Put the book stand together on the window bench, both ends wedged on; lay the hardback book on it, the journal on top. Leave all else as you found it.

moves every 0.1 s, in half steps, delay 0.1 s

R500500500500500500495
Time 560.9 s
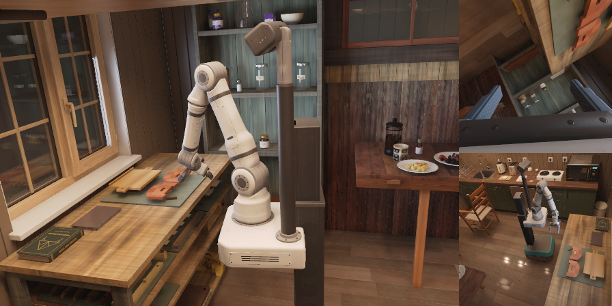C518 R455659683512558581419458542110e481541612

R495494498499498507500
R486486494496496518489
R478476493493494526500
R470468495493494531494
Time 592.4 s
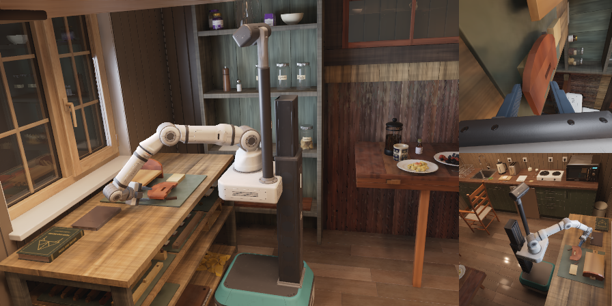C518 R385696709554540574524409533045e421613689

R512510514
R512504514
R511502512500500500460
R506494508500500500460
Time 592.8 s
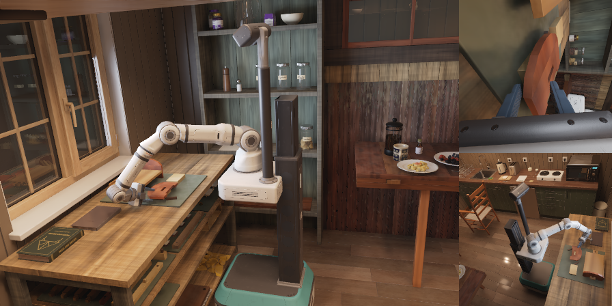C518 R387698712554540574524409533045e421612691

R502488504500500500460
R501482502500500500462
R503478501
R501478502
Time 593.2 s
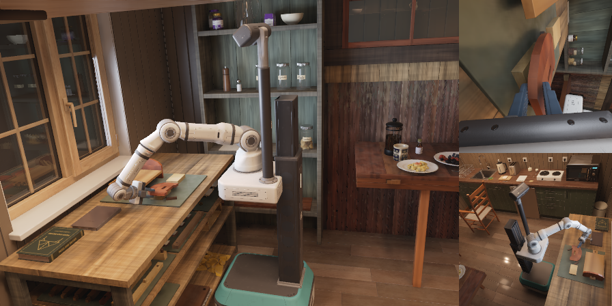C518 R388695713554540574524408532021e421610691

R501482502
R501486502
R503484501
R501480502
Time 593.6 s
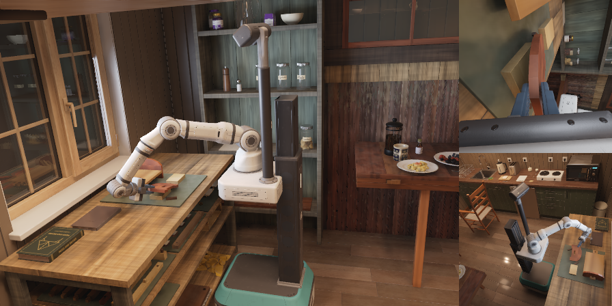C518 R389690713555538574523408531016e422605692

R501476502
R501472502
R501470502
R501476502
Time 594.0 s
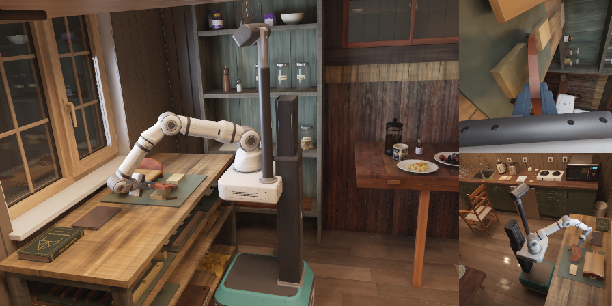C518 R389685714554541574524409533014e424599693

hold
hold
hold
hold
hold
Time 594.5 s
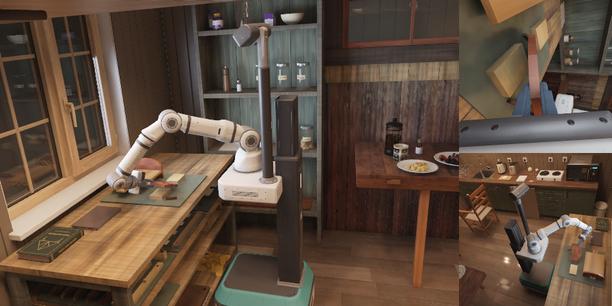C518 R389683714554541574524409533014e424599693

hold
R503500501
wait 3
R498488501508494507500
R495480503515486515500
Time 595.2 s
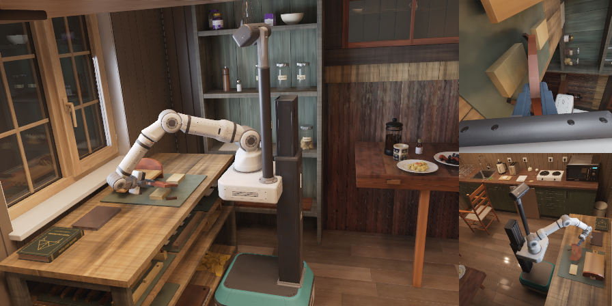C518 R389683714554541574525409532014e425598693

R495472503518482522500
R493470504517480525500
R491468505516478526500
R490468503516476526500
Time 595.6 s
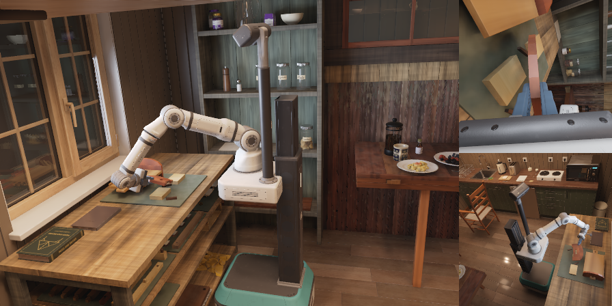C518 R387678715536538585536410525014e430589689

R492468502514476527500
R492468502512476527500
R490466503510476528500
R489468501508476528500
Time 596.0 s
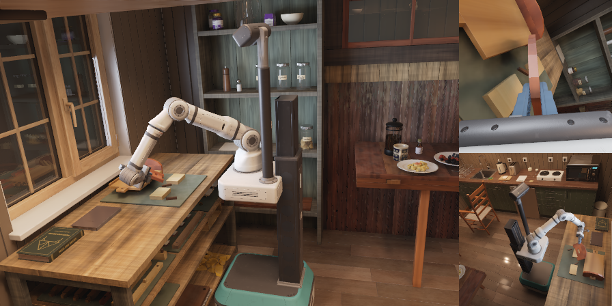C518 R386672716515535592548416525014e435583687

R488470499505476527500
R484472499503476528500
R479474500501476529500
R475478500500476530500
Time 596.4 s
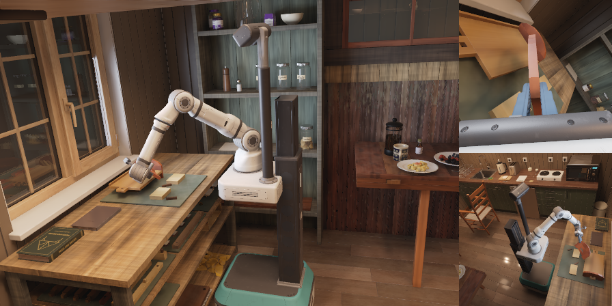C518 R382665716487532594561428533014e443573687

R471486497497476529500
R466492495494476528500
R460494496492476527500
R456496498489478526500
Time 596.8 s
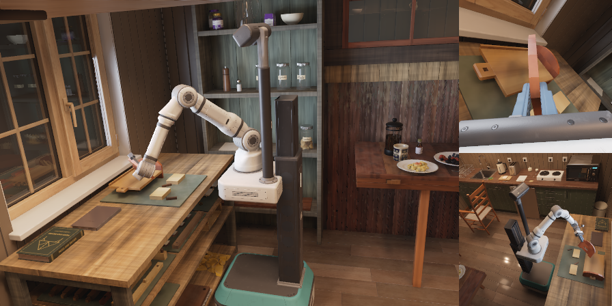C518 R375662715464530588567443547014e446569689

R455500496487478527500
R454500495484478526500
R456500494482478525500
R457504495478478523500
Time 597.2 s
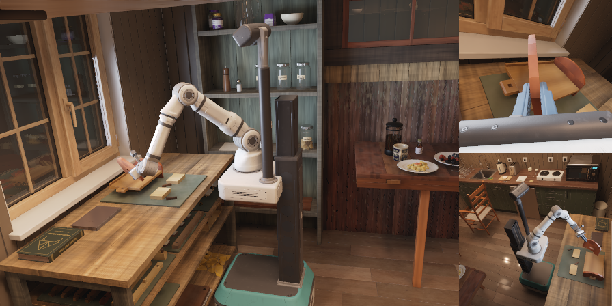C518 R366662714446530579568460562014e446568691

R462516493476476519500
R469530493476476515500
R478542493473478509500
R485550492471478506500
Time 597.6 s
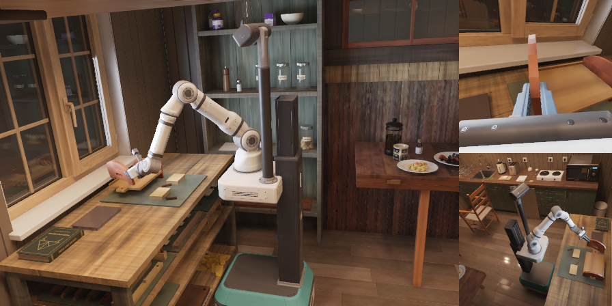C518 R357667713427534559558484580014e444567696

R493544495474482502500
R498536496479488500500
R501518497490494498500
R502506499497498499500
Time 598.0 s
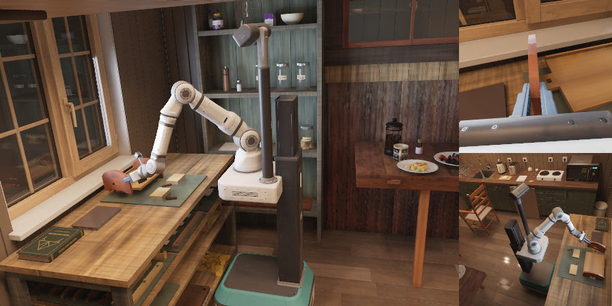C518 R355675712421542545549499587014e442567699

R500498500
R500498500501500502500
hold
R500502500
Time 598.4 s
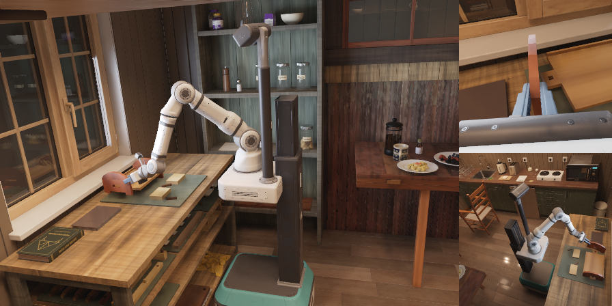C518 R355676711421543543548500588014e442567699

R496524500500500504500
R490546498
R491552500
R498540505501502502500
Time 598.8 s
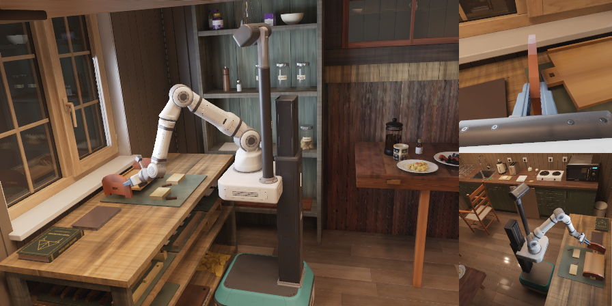C518 R354683711420542543548500588014e437574698

R505522513
R508512516
R514504513
R517500507498500496500
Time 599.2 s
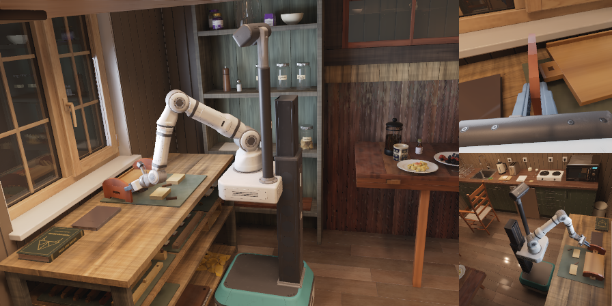C518 R355687714419540544548501588014e435577698

R516500505498496496500
R515502510499490498500
R513502516499484498500
R511500521499480498500
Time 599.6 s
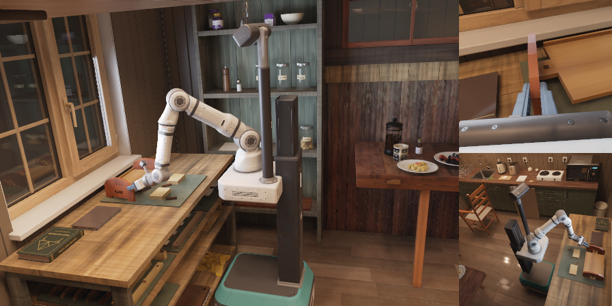C518 R358687715417540539543501590014e435575702

R510500524501480497500
R510500524501484497500
R509500527499490498500
R508500532
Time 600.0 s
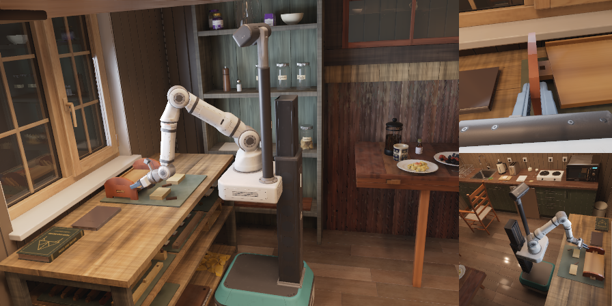C518 R360687720413541528530500595014e435573708

R507500535
R506500533
R504500520
hold
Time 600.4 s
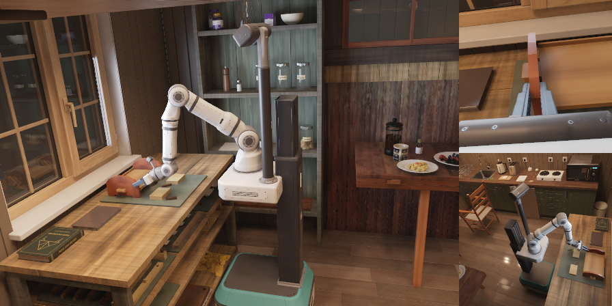C518 R361687726412541526528501596014e435573714

hold
R501502502499502498522
hold
hold
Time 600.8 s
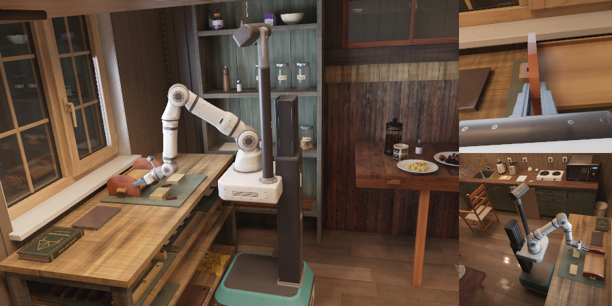C518 R361687727412541526528501596014e435572714

hold
R499498498
hold
R504496498
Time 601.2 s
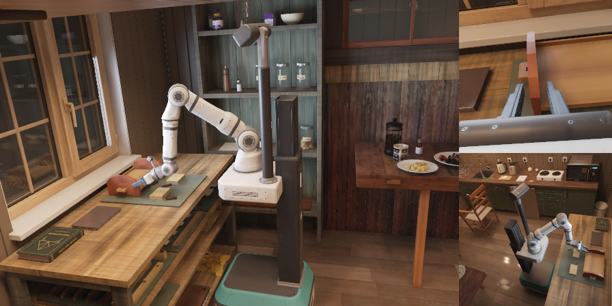C518 R361687727413541526529501596036e435572714

R521486493
R543474487502498499500
R552474484501492493500
R550484483501486484503
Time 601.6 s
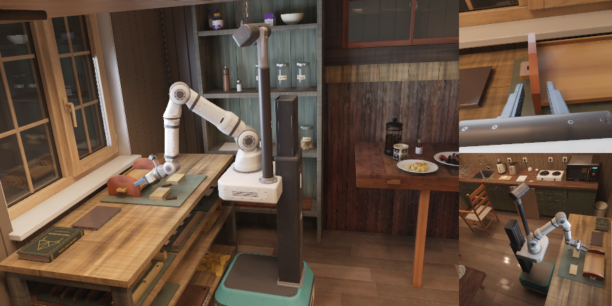C518 R368684725413542525528500596036e440567713

R539496484500482478500
R532506483502478474505
R528510485504474473500
R528510485505472475500
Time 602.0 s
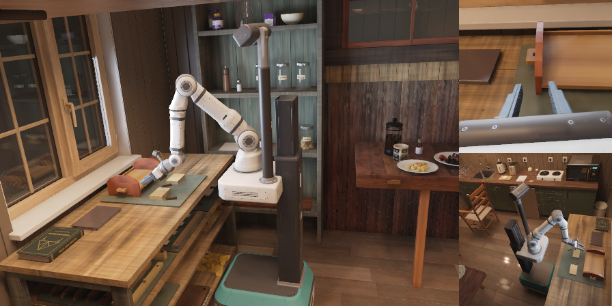C518 R375683722417554515516496599041e445561716

R529510487505472475500
R528510485507472474504
R529508487508474476500
R527508488509474477500
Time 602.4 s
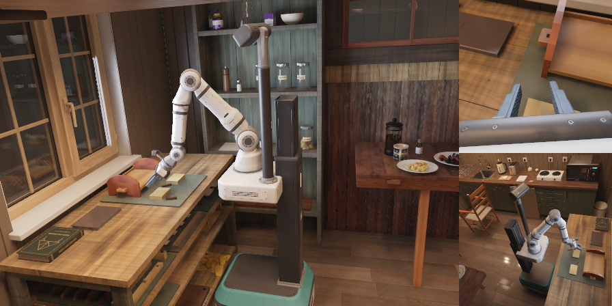C518 R382686719429570501491490599045e452555720

R527508488511472478500
R526508489514472479503
R527506491514472479500
R527506491514472479500
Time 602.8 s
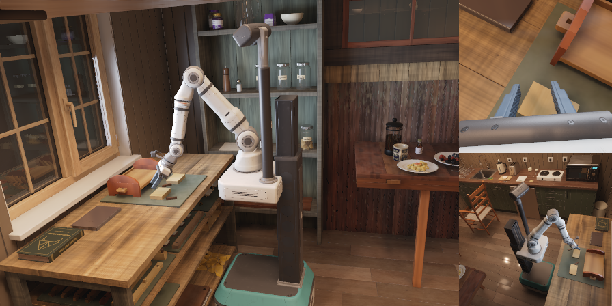C518 R388688716442581494469484594048e455552721

R526506493515472481500
R525508491516472483504
R523506492516472483500
R523504492516472483500
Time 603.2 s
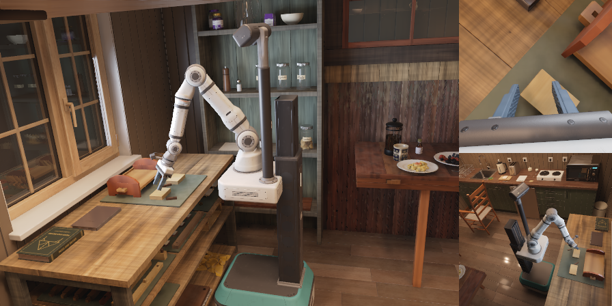C518 R393689715453588493450480584052e457551721

R524504494518472482500
R525506496518472484504
R522506495519472485500
R520504496519472485500
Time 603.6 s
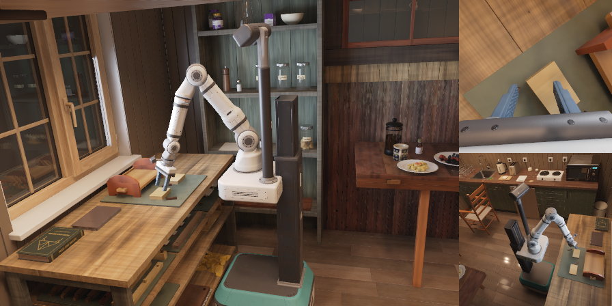C518 R398690714466594497431477569056e458551719

R520504496519474485500
R521504498519474485503
R521504498521472484500
R519504497522472486500
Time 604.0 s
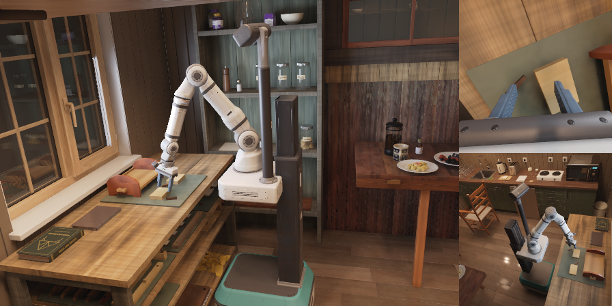C518 R402691713476597505416477550059e458551716

R517502498522474486500
R518502500522474486504
R518502500522474486500
R517502498521474489500
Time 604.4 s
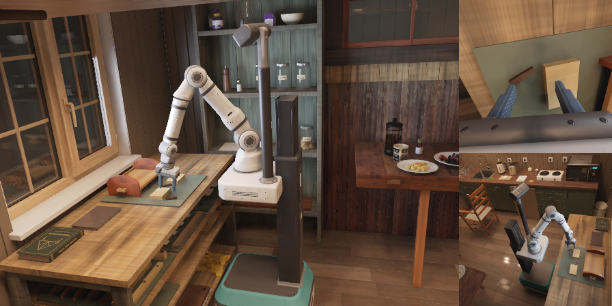C518 R407692712485597519405480525063e457552710

R517502498523474488500
R516502501523474488503
R512502501523474488500
R510502502523474488500
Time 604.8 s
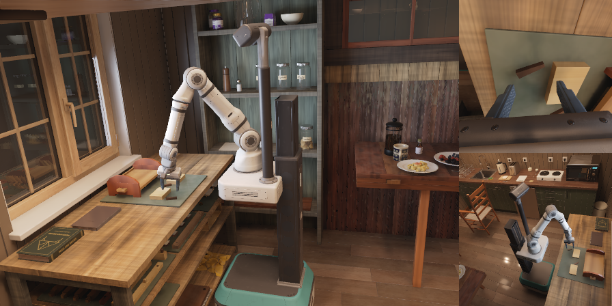C518 R410692712488594531401486506066e457553706

R508506503525474487500
R504510503524476490500
R500510504520480492500
R500508504517484493500
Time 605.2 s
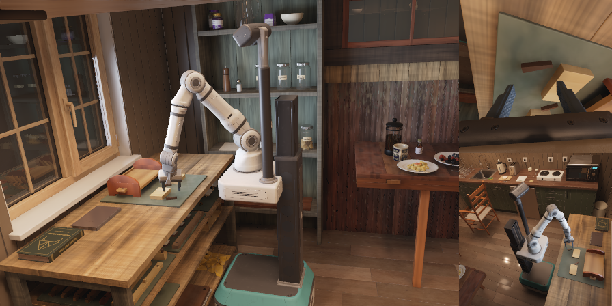C518 R411694713488587547402496483066e453558698

R501504502509492495500
hold
R500498500500500500500
hold
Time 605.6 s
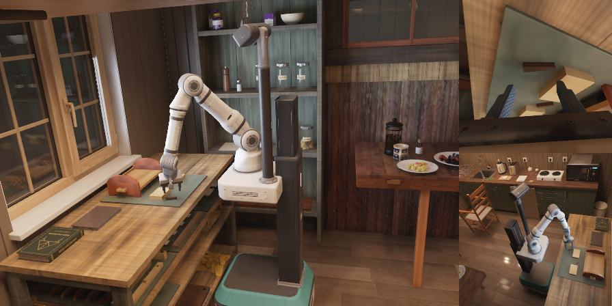C518 R412695713488585552403500478066e452559697

R499502498
R495516491
R491530487500498500500
R493532490
R498528496
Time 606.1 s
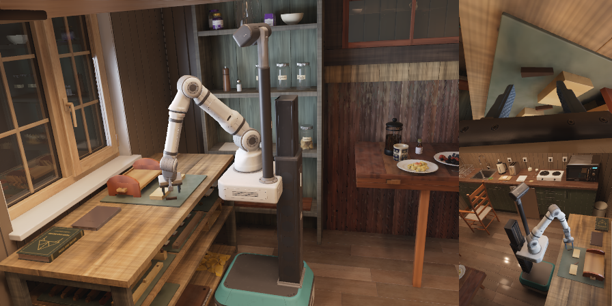C518 R411698711488585552403500477066e450562695

R502524499
R500522500
R500514500
R500504500
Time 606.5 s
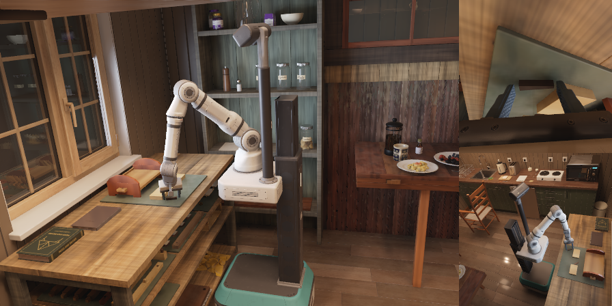C518 R410704711488585552403500477066e446566693

hold
R500498500500500500478
hold
R500500500
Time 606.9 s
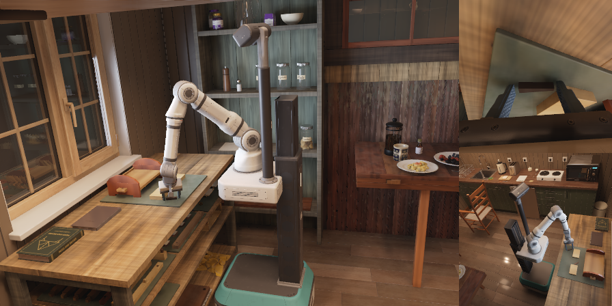C518 R410704711488585552403500477061e446566693

hold
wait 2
R500498500
R500482500
R500464500
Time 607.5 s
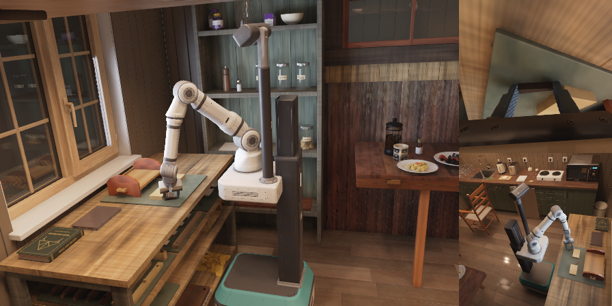C518 R410704711488585552403500477055e446566693

R500460500
R500466500
R500480500
hold
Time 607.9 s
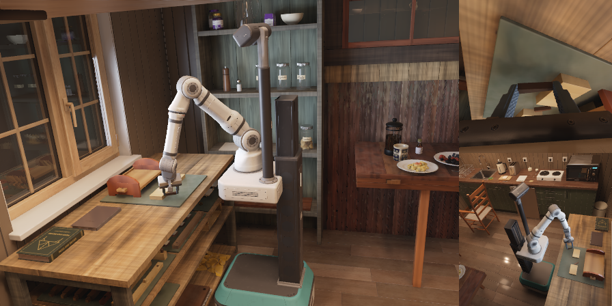C518 R410697711488585551403500477055e451561695

hold
hold
R491492509493504508500
R481484519484510517500
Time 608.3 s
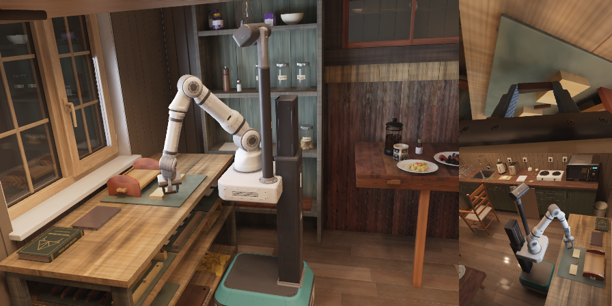C518 R410696711488585551403500477055e451560696

R473480526478514523500
R469478527477516525500
R469478527476518524500
R467478528475518522500
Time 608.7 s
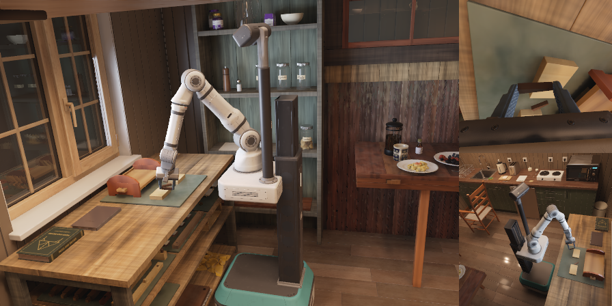C518 R403691717477590537403478492055e456554706

R466478529475518522500
R466482529475518522500
R465486532474518518500
R464488535473520517500
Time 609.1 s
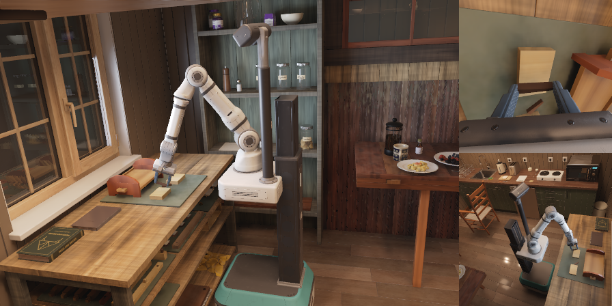C518 R397687723468591526407465508055e458551713

R463490537472520515500
R463494537472520515500
R461498538471520513500
R458500540469520510500
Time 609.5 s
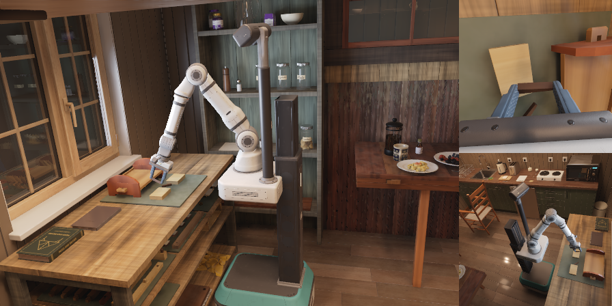C518 R389685731461591511414459530055e458550723

R456498541469520510500
R454496542468520508500
R453496545469518505500
R453498547468516503500
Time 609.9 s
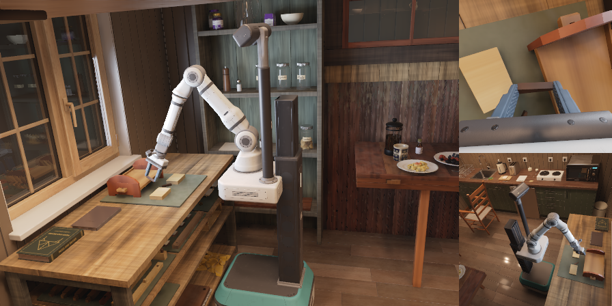C518 R379685740456590496422464551055e455553733

R449500549466516500500
R446498551465516498500
R445500558465514494500
R444504561466512491500
